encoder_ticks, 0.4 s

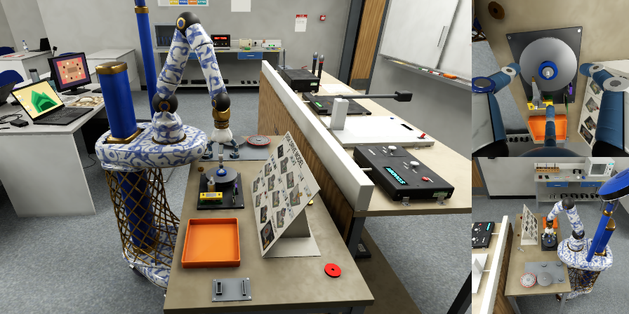R joints -18 17 -41 140 23 28 -18, 334 -103 933, 0 -1 -100, 92 -40 1, 103, tips 0 -61 147, 51 30 147, -51 29 147. Torso joints 578. Base. Camera 549 -1150 1512, -13 87 -47, 99 15 0
1843,2245,1579,3640,2307,2371,1838,103,0,-61,147,51,30,147,-51,29,147,578,0,0,2048

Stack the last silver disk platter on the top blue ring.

1596,2236,1611,3643,2293,2372,2071,142,0,-82,147,71,41,147,-71,41,147,577,0,0,2048
